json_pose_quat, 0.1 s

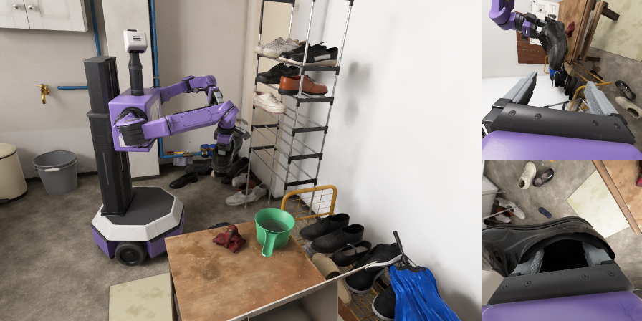R 491 -363 765, -2 29 -96, -26 -93 -27, 76. L 456 -18 860, 30 -84 -46, -16 43 -89, 94. Base. Camera 472 -1487 1277, 7 90 -43, 100 -5 6
{"right": {"position": [0.491, -0.363, 0.765], "rotation": [0.143, -0.981, 0.126, 0.029], "gripper": 0.076}, "left": {"position": [0.456, -0.018, 0.860], "rotation": [0.088, -0.147, 0.840, -0.514], "gripper": 0.094}, "base": [0.000, 0.000, 0.000]}

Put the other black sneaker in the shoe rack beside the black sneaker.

{"right": {"position": [0.521, -0.323, 0.753], "rotation": [0.194, -0.980, -0.012, 0.035], "gripper": 0.094}, "left": {"position": [0.461, -0.029, 0.854], "rotation": [0.089, -0.147, 0.840, -0.515]}}
